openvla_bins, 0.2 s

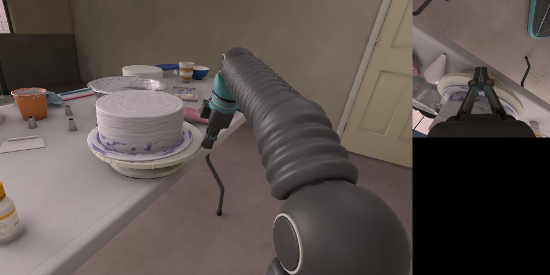R 5 15 666, -27 71 65, 4 68 -73, 0. Camera 375, 8 -90 -44

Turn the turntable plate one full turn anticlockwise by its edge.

126 115 155 132 108 120 1
